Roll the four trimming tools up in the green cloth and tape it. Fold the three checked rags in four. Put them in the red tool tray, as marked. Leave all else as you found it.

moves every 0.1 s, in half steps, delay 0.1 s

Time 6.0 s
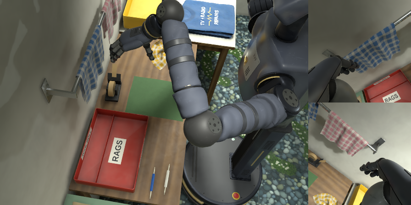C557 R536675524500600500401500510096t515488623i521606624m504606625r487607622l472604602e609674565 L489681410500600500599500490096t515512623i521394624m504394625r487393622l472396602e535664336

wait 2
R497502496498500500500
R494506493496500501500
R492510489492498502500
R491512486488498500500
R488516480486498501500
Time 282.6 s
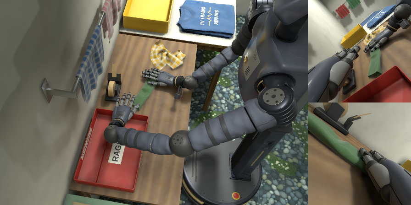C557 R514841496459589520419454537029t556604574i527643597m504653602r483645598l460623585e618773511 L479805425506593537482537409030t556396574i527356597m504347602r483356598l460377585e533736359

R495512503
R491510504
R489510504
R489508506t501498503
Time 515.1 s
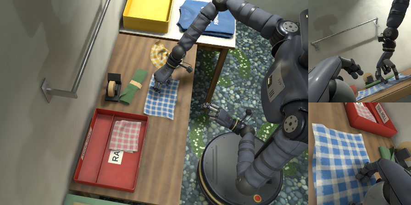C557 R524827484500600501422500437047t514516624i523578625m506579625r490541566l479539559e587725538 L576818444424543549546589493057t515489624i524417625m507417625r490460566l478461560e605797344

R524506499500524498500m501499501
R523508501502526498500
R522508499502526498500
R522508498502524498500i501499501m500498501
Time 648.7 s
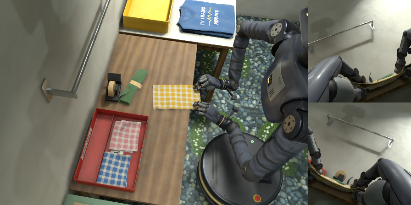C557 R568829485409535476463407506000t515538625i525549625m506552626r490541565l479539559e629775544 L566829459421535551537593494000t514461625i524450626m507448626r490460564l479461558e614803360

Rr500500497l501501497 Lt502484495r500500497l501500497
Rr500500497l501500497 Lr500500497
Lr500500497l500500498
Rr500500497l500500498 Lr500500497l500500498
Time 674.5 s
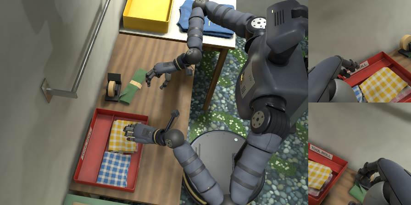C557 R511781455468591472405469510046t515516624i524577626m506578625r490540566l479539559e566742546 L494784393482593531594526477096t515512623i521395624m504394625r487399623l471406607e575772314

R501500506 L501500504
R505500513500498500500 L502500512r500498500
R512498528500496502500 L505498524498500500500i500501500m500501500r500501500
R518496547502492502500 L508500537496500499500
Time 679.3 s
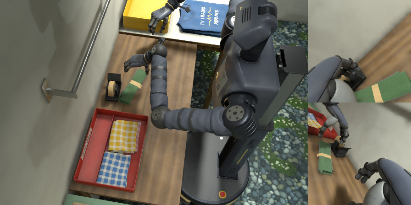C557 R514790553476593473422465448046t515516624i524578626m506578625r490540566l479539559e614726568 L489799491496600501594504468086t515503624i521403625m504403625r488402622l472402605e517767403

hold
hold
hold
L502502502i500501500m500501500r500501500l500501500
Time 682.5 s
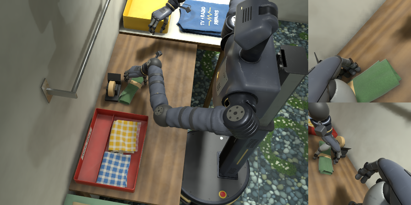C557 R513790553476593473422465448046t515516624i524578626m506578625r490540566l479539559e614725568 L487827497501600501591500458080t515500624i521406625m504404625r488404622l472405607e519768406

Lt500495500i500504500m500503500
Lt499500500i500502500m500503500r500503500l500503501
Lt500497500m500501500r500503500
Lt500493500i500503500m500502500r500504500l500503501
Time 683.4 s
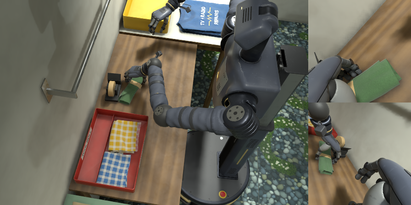C557 R513790553476593473422465448046t515516624i524578626m506578625r490540566l479539559e614725568 L487827497501600501591500458067t515493624i521412625m504410625r488411622l472409609e519768406

Lt500498500i500503500m500503500r500503500l500503500
Lt500498500i500502500m500502500l500502500
Lt500494500i500504500m500503500r500505500l500504500
Lt500499500i500501500m500501500r500503500l500502500
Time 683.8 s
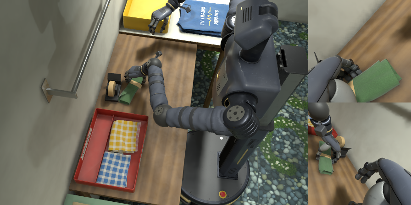C557 R513790553476593473422465448046t515516624i524578626m506578625r490540566l479539559e614725568 L487827497501600501591500458061t515490624i521414625m504412625r488414622l472413609e519768406

Lt500495500i500503500m500502500r500504500l500504500
Lt500492500i500505500m500503500r500504500l500503500
hold
Lt500492499i500505500m500503500r500503500l500502500
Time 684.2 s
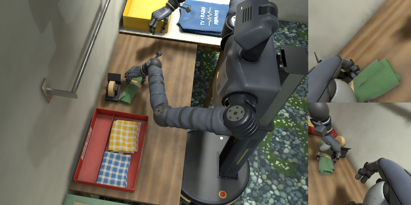C557 R513790553476593473422465448046t515516624i524578626m506578625r490540566l479539559e614725568 L487827497501600501591500458055t515485625i521417626m504415625r488418622l472418609e519768406

Li500506500m500503500r500504500l500502500
Lt500492499l500502500
Ll500502500
Lt500494499i500505499m500504499r500504500l500504500
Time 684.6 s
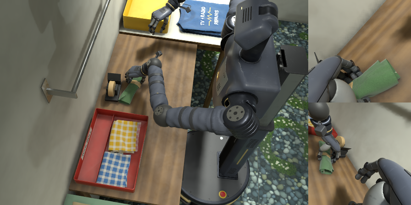C557 R513790553476593473422465448046t515516624i524577626m506578625r490540566l479539559e614725568 L487827497501600501591500458044t515479624i521422626m504418625r488422622l472420609e519768406

Lt500495499i500505499r500505500l500504500
Lm500504500l500503500
Lt500495500l500502500
Lt500494500i500504500r500503500
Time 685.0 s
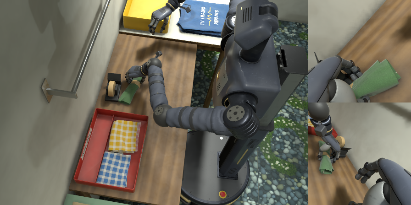C557 R513790553476593473422465448046t515516624i524578626m506578625r490540566l479539559e614725568 L487827497501600501591500458041t515478624i521424625m504422625r488425622l472424609e519768406

Lt500493499i500505500m500501500l500502500
Lm500502500r500504500
Lt500492499i500506500l500502500
Li500506499
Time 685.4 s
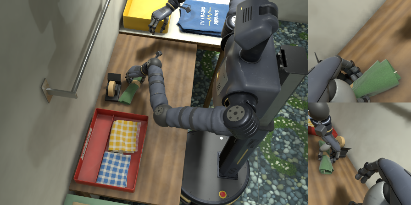C557 R513790553476593473422465448046t515516624i524578626m506578625r490540566l479539559e614725568 L487827497501600501591500458040t515478624i521424625m504424625r488426622l472426609e519768406

Lr500503499
Li500506499m500502500r500503499l500501500
Lt500493499i500505500m500502500r500503500l500502500
Lt500496499i500504500m500503500r500503500l500503500
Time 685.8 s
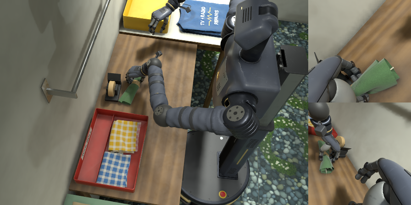C557 R513790553476593473422465448046t515516624i524578626m506578625r490540566l479539559e614725568 L487827497501600500591500458029t515471623i521429625m504426625r488429622l472428609e519768406

Lt500496499m500503500r500503500
Lt501496499i500504499r500503500l501502500
Lr500503500l501502500
Lm500501500
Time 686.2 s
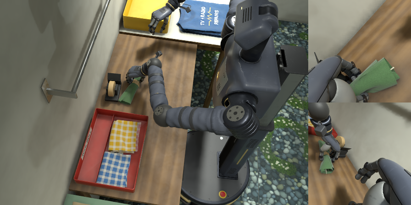C557 R513790553476593473422465448046t515516624i524578626m506578625r490540566l479539559e614725568 L487827497501600501591500458027t515471623i521431625m504429625r488431622l472431609e519768406

Lt500498500i500502500
Lt500500501i500500501l500501500
Lt499501501r500502500
Ll500501500
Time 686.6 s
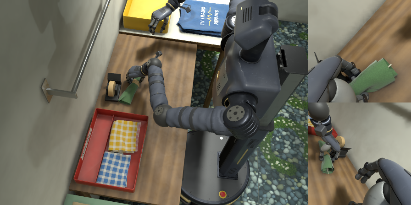C557 R513790553476593473422465448046t515516624i524578626m506578625r490540566l479539559e614725568 L487827497501600501591500458026t516471624i521431625m504429625r488433622l473432609e519768406

Li500502500m500501500r500503500l500502500
hold
hold
Ll500501500
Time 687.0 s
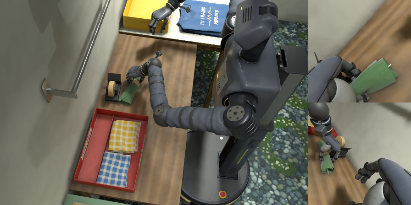C557 R513790553476593473422465448046t515516624i524578626m506578625r490540566l479539559e614725568 L487827497501600501591500458026t515472624i521432626m504430625r487435622l473434609e519768406

hold
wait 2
Lt500500499r500500499l500499500
Lt500499500r500498499l500497500
Lt500501500m500503500r500497499l500496500
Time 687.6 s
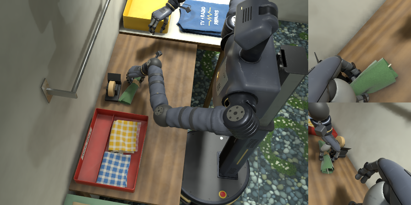C557 R513790553476593473422465448046t515516624i524578626m506578625r490540566l479539559e614725568 L487827497501600501591500458026t515473624i521432626m504430625r487435622l473434609e519768406

Lt500499500i500502499m500504500r500499500l500498500
Lt500496499i500503499m499500500r500504500l500504500
Lt501492498i500505499m500500499
Lt501491498i500505499
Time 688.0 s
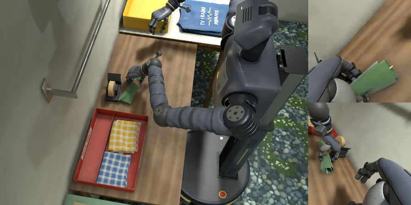C557 R513790553476593473422465448046t515516624i524577626m506578625r490540566l479539559e614725568 L487827497501600501591500458025t515473624i521434625m504433625r487434621l472432609e519768406

Lm500501500
hold
hold
Lr500502500
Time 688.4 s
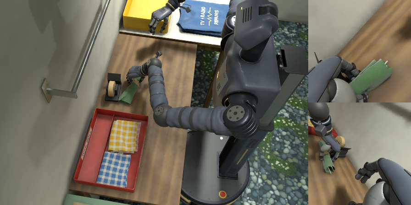C557 R513790553476593473422465448046t515516624i524578626m506578625r490540566l479539559e614725568 L487827497501600501591500458021t516470624i521435625m504433625r487436622l472436609e519768406

hold
hold
L500498500
L500496500
L500492500t500494499
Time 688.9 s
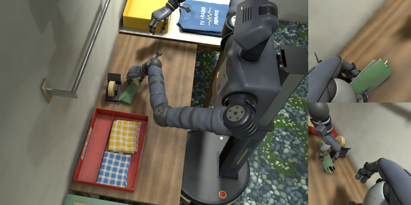C557 R513790553476593473422465448046t515516624i524578626m506578625r490540566l479539559e614725568 L487826497501600500591500458020t516469623i521435625m504433625r487436622l472436609e519768406

L500490498
L500486498498500502500m500501500r500502500l500501500
L500486500i499504500
L500486502t500498500i500503500r500502500
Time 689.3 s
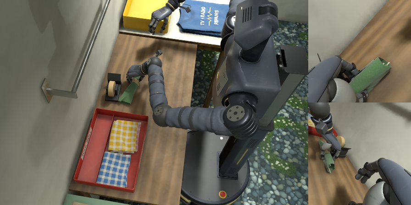C557 R513790553476593473422466448046t515516624i524578626m506578625r490540566l479539559e614725568 L487824496500600500591500458017t516467623i521436625m504433625r487437622l472436609e519767405

L500486500t499500500i500502500l500501500
L500490500r500502500l500502500
L500494498t499501500
Li500501500
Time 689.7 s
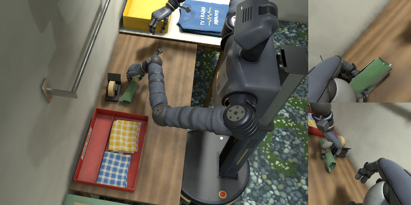C557 R513790553476593473422465448046t515516624i524578626m506578625r490540566l479539559e614725568 L487822497500600500591500458017t515467624i521437625m504434625r487439622l472437609e518767405

L500498500
Lt500501500
hold
hold
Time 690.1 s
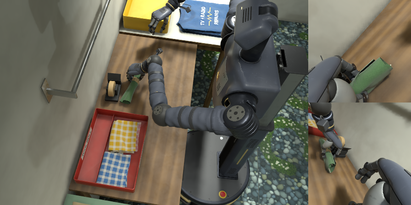C557 R513790553476593473422465448046t515516624i524578626m506578625r490540566l479539559e614725568 L487822497500600500591500458019t515469624i521438625m504434625r487440622l472438609e518766405

hold
hold
hold
Lt500498500
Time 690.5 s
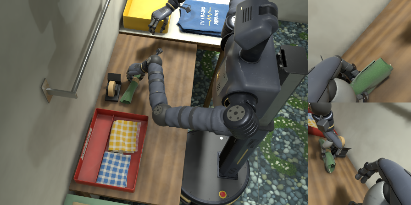C557 R513790553476593473422465448046t515516624i524577626m506578625r490540566l479539559e614725568 L487822497500600500591500458019t515470624i521438625m504434625r487440622l472438609e518766405

Lt500494499i500502499m500501500
Li500503499
Lt500494499
Lm500501500
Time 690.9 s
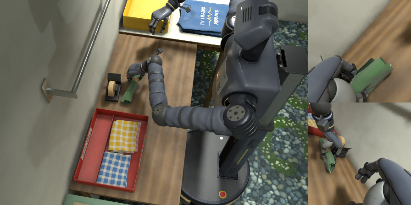C557 R513790553476593473422465448046t515516624i524578626m506578625r490540566l479539559e614725568 L487822497500600500591500458016t515467624i521438625m504434625r487440622l472438609e518766405

Lr500501499
Li500503500m500501500l500501500
Lt500495499r500502500
Lm500501500
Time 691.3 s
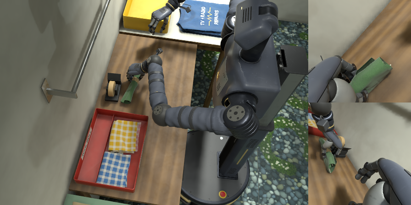C557 R513790553476593473422465448046t515516624i524578626m506578625r490540566l479539559e614725568 L487822497500600500591500458015t515467624i521438625m504436625r487440622l472439610e518766405

Lt500494499i499504499m500501500l501502500
Li499505499m500501500
Lt500494498m500501500r500502499
Lt500493498m500501500
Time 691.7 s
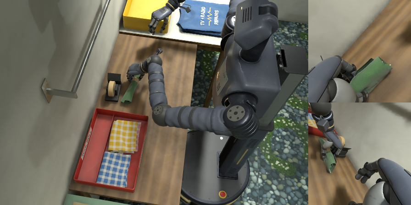C557 R513790553476593473422465448046t515516624i524578626m506578625r490540566l479539559e614725568 L487822497500600500591500458014t515467624i521439626m504437625r487441622l472440610e518766405

Lm500501500l500502499
hold
hold
hold
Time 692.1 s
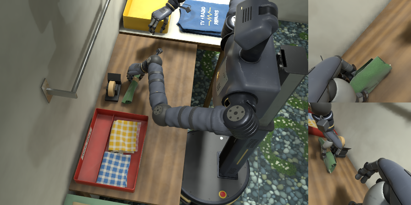C557 R513790553476593473422465448046t515516624i524578626m506578625r490540566l479539559e614725568 L487822497500600500591500458014t516467624i521439626m504438625r487442621l472441609e518766405

L500498498
L500496498502500500500
L502490498504500497500
L502488498505500497500
L501484496507500496500i500505499
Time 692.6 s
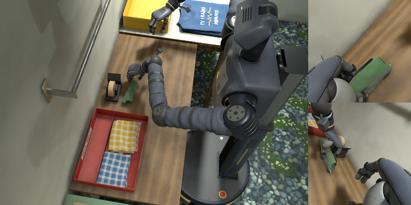C557 R513790553476593473422465448046t515516624i524578626m506578625r490540566l479539559e614725568 L487821497501600501591500458014t516467624i521439626m504438625r487442621l472441609e518767405

L499482496509500496500
L501480496509500496500m500501500r501501500e486490482
L501478496507500496500e482484483
L501476496507498496500e483482485
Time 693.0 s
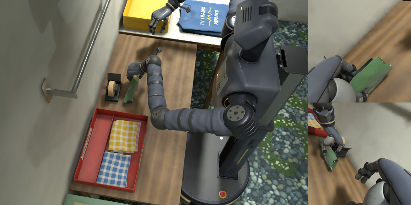C557 R513790553476593473422465448046t515516624i524578626m506578625r490540566l479539559e614725568 L488818496503600507591500458014t516467624i521439626m504438625r487442621l472441609e516766401

L503476495507498496500t500492498r500502500e485484487
L503478495505498497500i500506498
L503480495505498497500
L502484498
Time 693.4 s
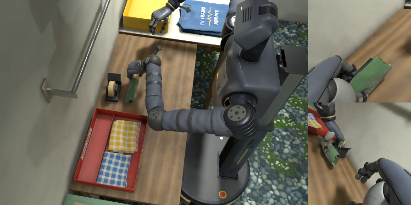C557 R513790553476593473422465448046t515516624i524578626m506578625r490540566l479539559e614726568 L488812495506599512591500459014t516467624i521439626m504438625r488443622l472441609e513763397

L500490498
hold
L500498500
L500498500502500500500
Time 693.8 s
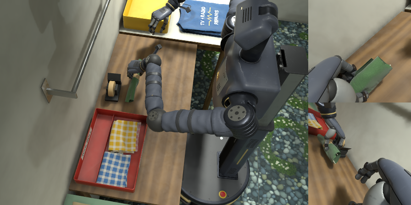C557 R513790553476593473422465448046t515516624i524578626m506578625r490540566l479539559e614726568 L488811495506599514591500460014t516468624i521440625m504438625r488443622l472441609e513763397

hold
hold
hold
hold
L500494498e494490499
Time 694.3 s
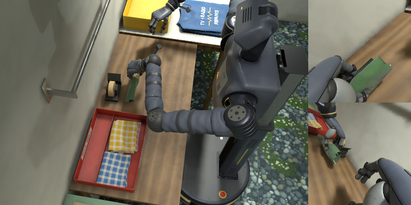C557 R513790553476593473422465448046t515516624i524578626m506578625r490540566l479539559e614726568 L488810495506599515591500460014t516468624i521440625m504438625r488443622l472441609e513763397

L499486496e487478499
L496474491498498500500e481466496
L495466485e482468491
L492460479498496500500
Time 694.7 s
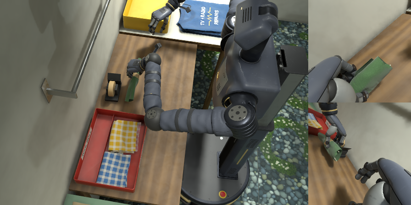C557 R513790553476593473422465448046t515516624i524578626m506578625r490540566l479539559e614726568 L488807494506599514592500460014t516468624i521440625m504438625r488443622l472441609e510759396

L489460476498496500500
L488468472498496500500
L487474468
L486478462498498502500
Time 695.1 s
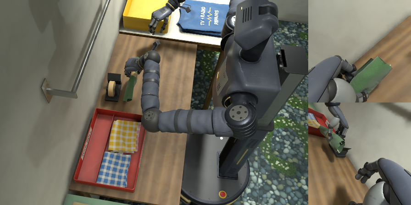C557 R513790553476593473422465448046t515516624i524578626m506578625r490540566l479539559e614725568 L486799489505599513593500463014t516468624i521440625m504438625r488443622l472441609e508755392

L483480457498496502500
L482482453
L484484450500498502500e490488453
L483486448500498502500
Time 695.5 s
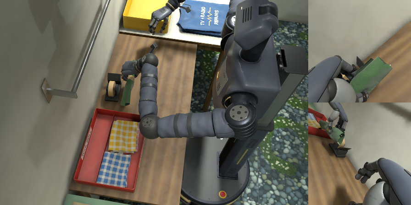C557 R513790553476593473422465448046t515516624i524578626m506578625r490540566l479539559e614725568 L482795479503599513594501465014t516468624i521440625m504438625r488443622l472441609e506753384

L483488448498496502500
L481492449498496502500
L482494451
L484498450500498502500e507512454
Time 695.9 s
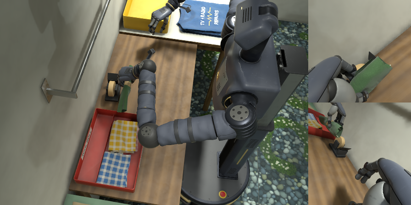C557 R513790553476593473422465448046t515516624i524578626m506578625r490540566l479539559e614725568 L478793468501599512594503467014t516468624i521440625m504438625r488443622l472441609e505752374

L484498452500496502500e508510458
L484500452500496502500e506502458
L482498453498498502500
L482500453498498502500
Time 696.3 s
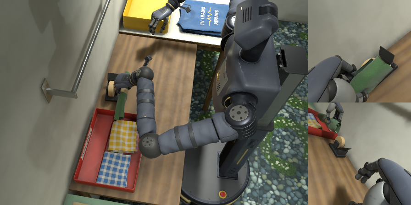C557 R513790553476593473422465448046t515516624i524578626m506578625r490540566l479539559e614725568 L474793458499599513595505469014t516468624i521440625m504438625r488443622l472441609e506753365

L482500453500496502500
L482500451500496502500
L482498451500496502500
L482498453500496502500
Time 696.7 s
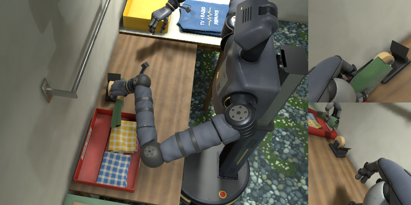C557 R513790553476593473422465448046t515516624i524577626m506578625r490540566l479539559e614726568 L470793447497599512596506472014t516468624i521440625m504438625r488443622l472441609e508753353

L482500453498496502500e510490459
L482500451e510488461
L482500453500498502500e512492461
L480500453500496502500e514494460
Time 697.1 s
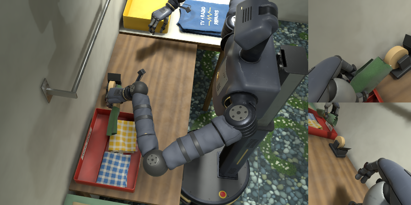C557 R513790553476593473422465448046t515516624i524577626m506578625r490540566l479539559e614726568 L466793437495599512596508474014t516468624i521440625m504438625r488443622l472441609e511751345

L480500453500496502500
L480500453498496502500
L480500453498496502500
L480500453501496504500
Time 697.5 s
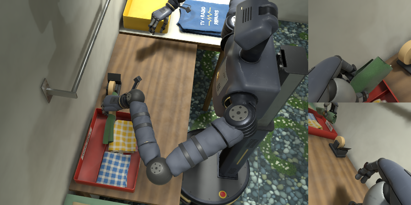C557 R513790553476593473422465448046t515516624i524577626m506578625r490540566l479539559e614725568 L461793427494599512597509477014t516468624i521440625m504438625r488443622l472441609e514750338

L480502453
L480502453500496502500
L478502453498496502500
L478504453499496504500
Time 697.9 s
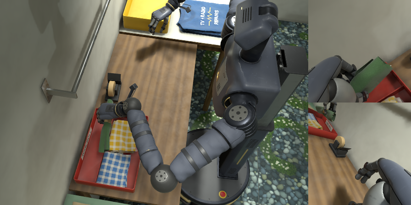C557 R513790553476593473422466448046t515516624i524578626m506578625r490540566l479539559e614725568 L457793418492599512597511479014t516468624i521440625m504438625r488443622l472441609e517749332

L478506453e517490472
L478506453500496502500e515490474
L478506453501496504500e516492476
L479508455499496504500
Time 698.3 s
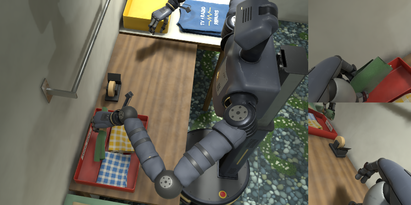C557 R513790553476593473422466448046t515516624i524578626m506578625r490540566l479539559e614725568 L453795408489599511597513481014t516468624i521440625m504438625r488443622l472441609e520748327

L479508455498496502500
L482506461500498502500
L483506465500498502500
L488504474500498502500
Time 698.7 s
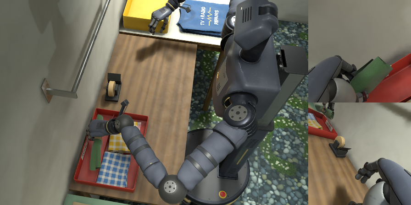C557 R513790553476593473422465448046t515516624i524578626m506578625r490540566l479539559e614726568 L448796399487599511597515483014t516468624i521440625m504438625r488443622l472441609e523747323

L492500483
L496500493
hold
hold
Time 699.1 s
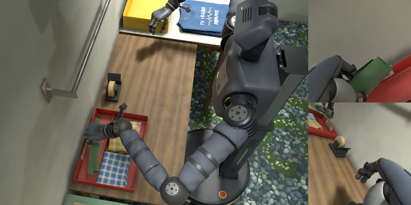C557 R513790553476593473422466448046t515516624i524577626m506578625r490540566l479539559e614726568 L447797396486598511598515484014t516468624i521440625m504438625r488443622l472441609e525747321

hold
L501500504
L500500508
L501500514498500502500
L500502520
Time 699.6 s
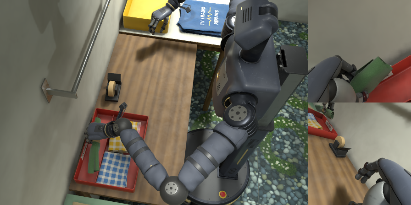C557 R513790553476593473422466448046t515516624i524578626m506578625r490540566l479539559e614726568 L447797397486598511597516484014t516468624i521440625m504438625r488443622l472441609e524747322

L501506524498500502500
L499508525500500502500
L499510523501500504500
L500512518
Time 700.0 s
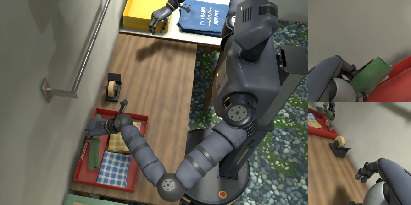C557 R513790553476593473422466448046t515516624i524578626m506578625r490540566l479539559e614726568 L446798402484598510597517484014t516468624i521440625m504438625r488443622l472441609e522749325

L501514514498502502500
L500514510498502502500
L498516509499500504500
L499520506499500504500
